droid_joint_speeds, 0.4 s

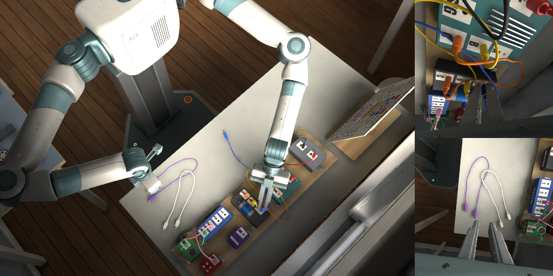R joints 101 64 -112 132 -94 78 -22, 440 -319 211, -1 0 -100, 100 -1 -1, 22. L joints 76 16 -104 73 81 -33 1, 738 -64 74, 29 -51 -81, 87 50 0, 10. Torso joints 800. Base. Camera 937 -375 1589, -33 21 -92, 68 73 -7

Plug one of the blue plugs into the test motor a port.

[-0.01, 0.00, 0.00, -0.01, 0.00, -0.01, -0.01, 0.83, -0.03, -0.03, -0.04, -0.07, 0.05, 0.06, -0.05, 1.00, 0.002, 0.000, 0.000, 0.000]
